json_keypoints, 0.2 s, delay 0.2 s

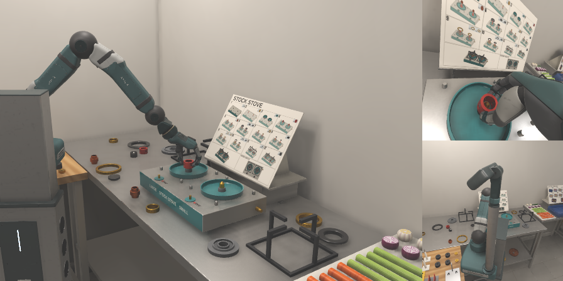R 84 -595 120, 21 -7 -98, -29 -96 0, 35, tips 15 21 124, 23 72 125, 6 71 125. Base. Camera -1528 -564 695, 95 -7 -29, -7 -100 1
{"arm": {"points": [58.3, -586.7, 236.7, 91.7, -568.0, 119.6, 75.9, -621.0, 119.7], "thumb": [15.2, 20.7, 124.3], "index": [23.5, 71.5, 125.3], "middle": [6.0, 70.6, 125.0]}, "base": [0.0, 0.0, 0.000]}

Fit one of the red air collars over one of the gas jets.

{"arm": {"points": [59.1, -586.5, 226.9, 90.3, -575.0, 109.8, 78.7, -613.9, 110.0], "thumb": [16.5, 33.5, 122.1], "index": [22.8, 65.4, 124.2], "middle": [6.0, 64.3, 123.3]}}
